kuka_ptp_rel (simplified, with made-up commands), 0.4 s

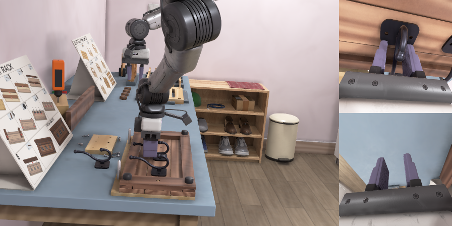R joints -60 24 -6 127 7 -64 111, 20 -290 179, 0 0 -100, 100 0 0, 31. L joints -33 25 -57 93 -19 -57 70, -62 123 41, 0 1 -100, 0 100 1, 30. Torso joints 761. Base. Camera -96 1296 462, -1 -97 -25, -100 0 6

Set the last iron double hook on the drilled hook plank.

L: PTP_REL {A1 -1.89, A2 1.73, A3 0.31, A4 6.15, A5 -0.05, A6 -3.72, A7 -0.98}
